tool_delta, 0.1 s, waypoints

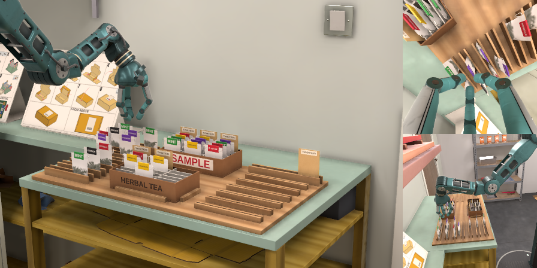R -210 476 1936, 0 100 0, -99 0 12, 20, tips 0 -19 153, 15 9 153, -16 9 152. Base. Camera 614, 0 27 96, 100 1 0

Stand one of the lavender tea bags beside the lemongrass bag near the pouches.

R500500504500500500499t500501500i499500500m500500500 B500500500
